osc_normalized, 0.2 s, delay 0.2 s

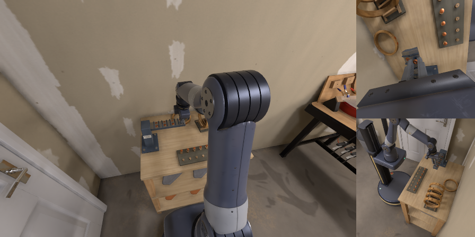R 556 29 198, 22 1 -97, -97 -3 -22, 13. Base. Head -10 43. Camera 23 140 711, 72 -12 -68, -17 -99 0

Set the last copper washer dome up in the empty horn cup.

[0.015, -0.001, -0.051, 0.000, 0.000, 0.000, 0.99, 0.000, 0.000, 0.000, 0.000, 0.000]
